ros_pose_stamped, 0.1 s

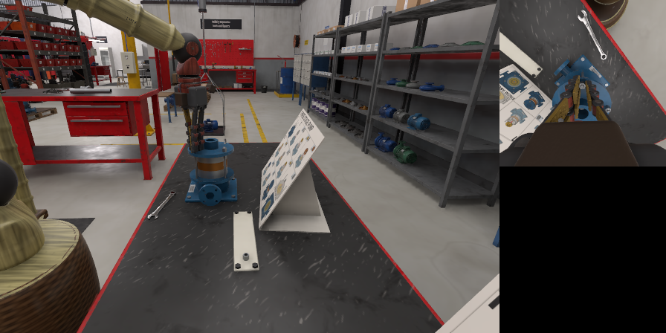R 481 234 184, 1 0 -100, -71 70 0, 12. Camera 552 -614 435, 11 93 -36, 99 -12 1
pose: {position: {x: 0.4811, y: 0.2340, z: 0.1844}, orientation: {x: -0.384, y: 0.923, z: 0.000, w: 0.006}}
gripper: {position: 0.0116}

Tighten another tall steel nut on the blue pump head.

pose: {position: {x: 0.4823, y: 0.2335, z: 0.1846}, orientation: {x: -0.368, y: 0.930, z: 0.000, w: 0.005}}
gripper: {position: 0.0266}
